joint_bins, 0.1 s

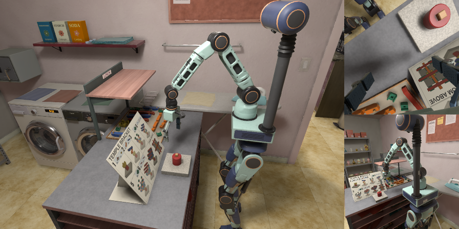R joints -18 29 6 112 -4 40 42, 446 183 118, 0 1 -100, 26 97 1, 138. Torso joints 431. Base. Camera 182 1160 844, 22 -84 -50, -97 -24 -3

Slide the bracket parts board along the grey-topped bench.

141 130 128 126 128 127 110 255 128 128 128 128
